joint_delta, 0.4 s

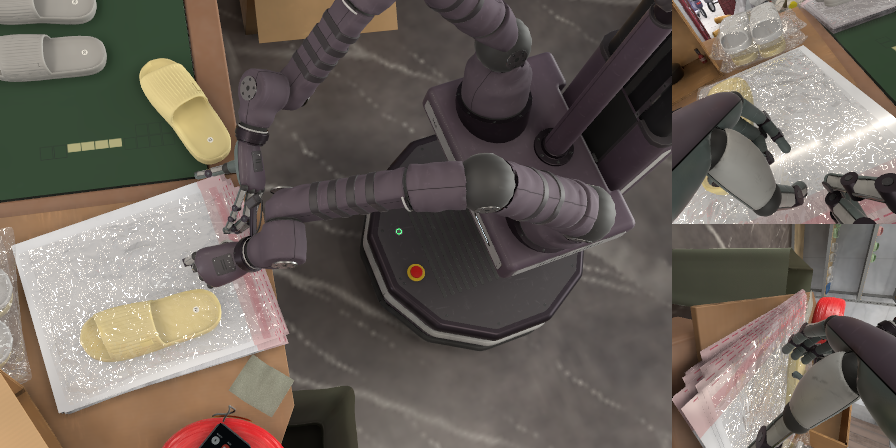R joints -3 32 -7 111 -98 -30 -22, 709 -100 823, 76 10 -64, -22 97 -10, 112, tips 15 -21 138, 21 105 141, 4 106 141, -13 106 136, -28 108 120. L joints -30 50 -18 78 -3 19 23, 756 2 818, 0 -31 -95, -100 0 0, 22, tips 15 -15 140, 15 -68 140, 7 -35 80, -9 -32 70, -22 -32 63. Torso joints 371. Camera 900 505 2547, -22 -26 -94, -93 36 11

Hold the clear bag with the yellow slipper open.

R504505508511527507470501t500500500i500500500m500500500r500500500l500500500 L496502495515502479499499t500500500i500500500m500500500r500500500l500500500
